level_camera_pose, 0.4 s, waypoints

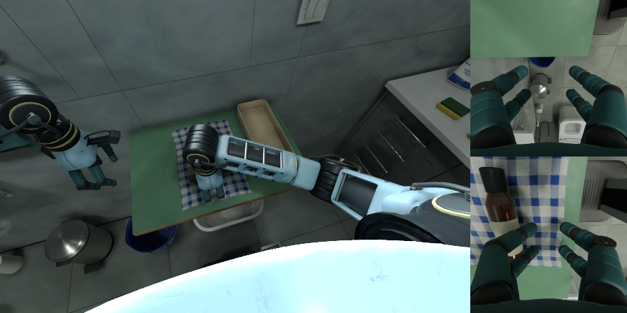R -67 559 228, 1 100 0, 27 0 -96, 28, tips 19 -22 131, 19 22 131, -19 22 131, -19 -22 131. L -319 437 221, 0 100 0, 27 0 -96, 52, tips 19 34 131, 19 -34 131, -19 -34 131, -19 34 131. Base. Camera 1459, 0 86 52, 100 0 0
R483640307501600500527500404028t500500500i500500500m500500500r500500500 L420609305500600500527500404052t500500500i500500500m500500500r500500500 B500500500

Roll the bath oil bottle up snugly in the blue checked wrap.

R483649307501600500527500404028t500500499 L421609305500600500527500404052m500499500
